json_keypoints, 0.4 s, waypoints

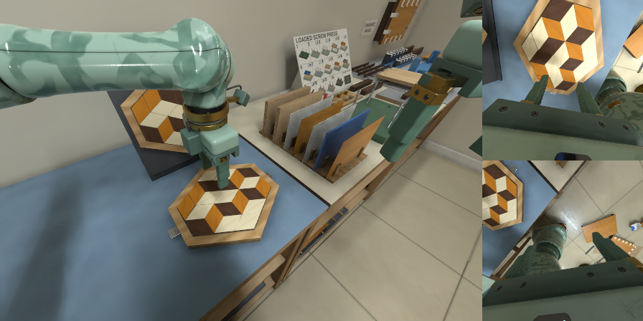R 379 -256 280, 0 0 -100, 0 -100 0, 110. L 490 31 141, 0 1 -100, -84 -54 0, 55. Base. Camera 223 -6 419, 73 -5 -68, -7 -100 0
{"right": {"points": [379.0, -256.4, 399.8, 378.8, -191.5, 279.8, 378.8, -321.5, 279.8]}, "left": {"points": [490.3, 29.6, 260.7, 458.1, 10.5, 140.7, 521.4, 51.0, 140.8]}, "base": [0.0, 0.0, 0.000]}

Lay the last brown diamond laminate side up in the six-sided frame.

{"done": true}
